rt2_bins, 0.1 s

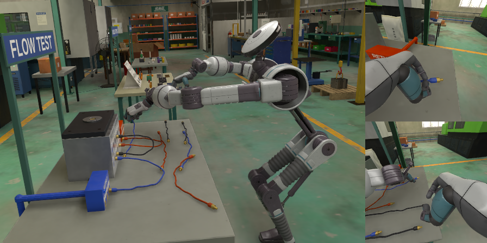R 600 -405 199, 23 50 -84, 91 -42 0, 10, tips 24 37 133, 26 80 135, 9 54 93. L 928 -335 53, 27 -49 -83, -87 -49 0, 0, tips 25 -44 133, 28 -64 135, 9 -56 79. Base. Camera 756 1872 667, -7 -96 -28, -99 9 -5

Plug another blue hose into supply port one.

0 128 128 128 128 128 128 233 128 128 128 128 128 128 128 128 128 126 128 137 128 128 127 255 128 128 128 128 128 128 128 128 128 128 128 128
